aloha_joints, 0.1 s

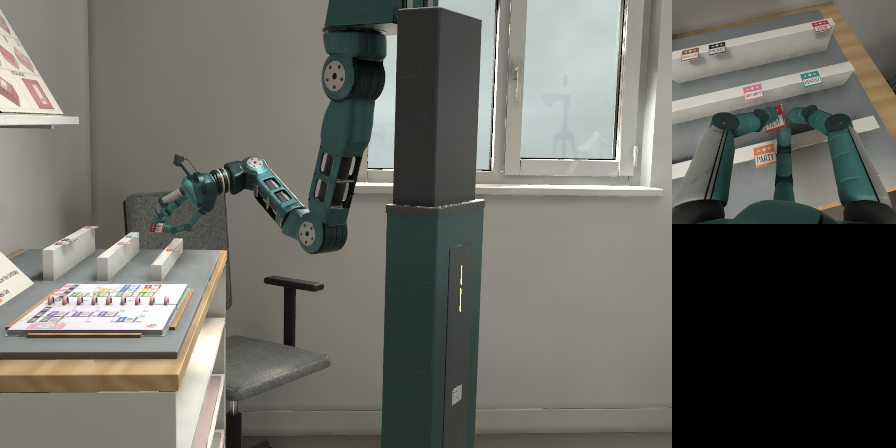R joints 13 9 115 70 -82 86, 554 65 969, 70 33 -63, 4 -90 -43, 16, tips 0 -18 151, 14 8 151, -14 8 151. Torso joints 666. Base. Camera -799 1478 1205, 52 -84 -12, -85 -53 2
[0.235, 0.151, 2.005, 1.222, -1.428, 1.495, 0.11, 0.000, -0.018, 0.151, 0.014, 0.008, 0.151, -0.014, 0.008, 0.151, 0.666, 0.000, 0.000, 0.000]

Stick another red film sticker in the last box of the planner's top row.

[0.079, 0.094, 2.101, 1.102, -1.328, 1.654, 0.11, 0.000, -0.018, 0.151, 0.014, 0.008, 0.151, -0.014, 0.008, 0.151, 0.666, 0.000, 0.000, 0.000]
